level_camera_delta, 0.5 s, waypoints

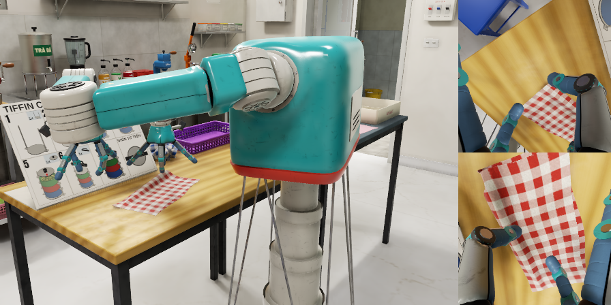R -196 398 1183, 0 100 1, 11 1 -99, 46, tips 0 -30 123, 96 0 109, 0 29 123, -96 0 109. L -348 342 989, 0 100 1, -91 0 42, 46, tips 0 30 123, 96 0 108, 0 -29 123, -95 0 110. Base. Camera 469, 0 29 96, 100 0 0

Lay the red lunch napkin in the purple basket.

R503501455500561501501t500499500i500500500m500501500r501500500 L500500500500500500501t500500500i500500500m500499500r498500498
